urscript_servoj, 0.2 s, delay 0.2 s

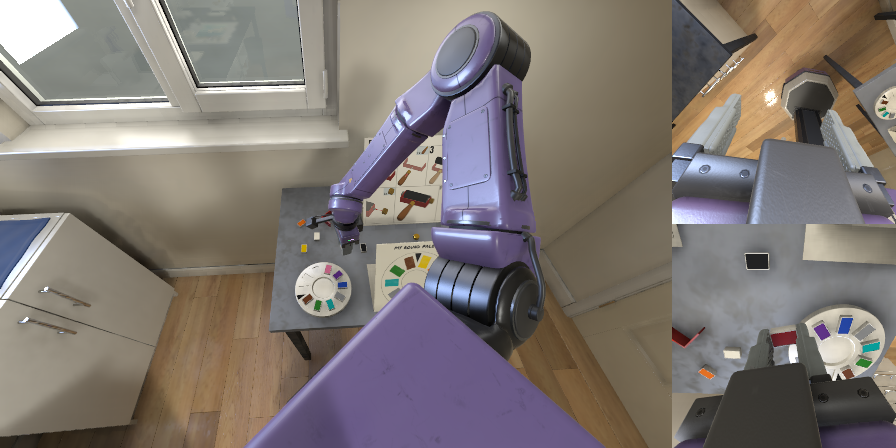R joints 138 38 0 124 94 32 -25, 375 -327 92, 0 -1 -100, -91 42 0, 29. L joints 170 -4 -13 99 31 -85 10, 468 310 437, 0 0 -100, 0 -100 0, 94. Torso joints 789. Base. Head -42 54. Camera 104 -49 736, 44 -39 -81, -67 -74 0
servoj([2.4006, 0.6570, -0.0029, 2.1649, 1.6489, 0.5665, -0.4395]) # right
rq_move(176) # right
servoj([2.9604, -0.0703, -0.2282, 1.7357, 0.5408, -1.4777, 0.1780]) # left
rq_move(0) # left
set_torso([0.789])
set_base([0.000, 0.000, 0.0000])
set_head([-0.7314, 0.9424])

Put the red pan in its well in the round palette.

servoj([2.1701, 0.4546, 0.2485, 2.0838, 1.6015, 0.5407, -0.2219]) # right
rq_move(187) # right
servoj([2.9600, -0.0700, -0.2278, 1.7345, 0.5419, -1.4797, 0.1792]) # left
set_base([0.000, 0.000, 0.0003])
set_head([-0.7303, 0.9424])
